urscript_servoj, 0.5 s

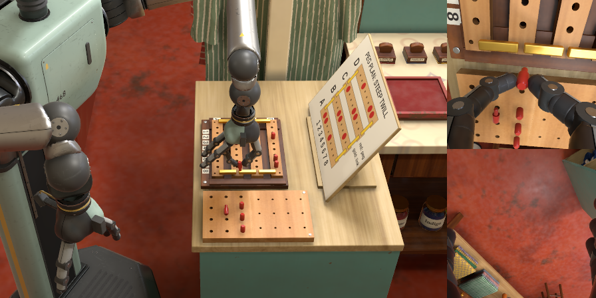R joints 158 59 -144 119 -85 30 45, 421 -383 281, 0 0 -100, 0 100 0, 126, tips 0 -75 145, 23 74 147, 0 74 147, -23 74 147. L joints 104 39 -116 110 -70 6 7, 484 192 73, -3 -1 -100, 89 46 -3, 9, tips 0 15 144, 23 -94 136, 0 -12 147, -23 -97 134. Torso joints 773. Base. Camera 1007 -999 1300, -32 67 -67, 90 44 1
servoj([2.7609, 1.0369, -2.5095, 2.0712, -1.4830, 0.5230, 0.7889]) # right
rq_move(0) # right
set_thumb([0.000, -0.075, 0.145]) # right
set_index([0.023, 0.074, 0.147]) # right
set_middle([0.000, 0.074, 0.147]) # right
set_ring([-0.023, 0.074, 0.147]) # right
servoj([1.8117, 0.6741, -2.0173, 1.9235, -1.2267, 0.1026, 0.1308]) # left
rq_move(237) # left
set_thumb([0.000, 0.015, 0.144]) # left
set_index([0.023, -0.094, 0.136]) # left
set_middle([0.000, -0.012, 0.147]) # left
set_ring([-0.023, -0.097, 0.134]) # left
set_torso([0.773])
set_base([0.000, 0.000, 0.0000])

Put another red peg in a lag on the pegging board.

servoj([2.7562, 1.0371, -2.5109, 2.0706, -1.4794, 0.5190, 0.7895]) # right
servoj([1.8865, 1.0564, -2.1045, 2.1211, -1.2798, 0.0321, -0.0676]) # left
rq_move(255) # left
set_thumb([0.000, 0.013, 0.144]) # left
set_index([0.023, -0.093, 0.137]) # left
set_middle([0.000, -0.008, 0.145]) # left
set_torso([0.775])
set_base([0.000, 0.000, -0.0001])
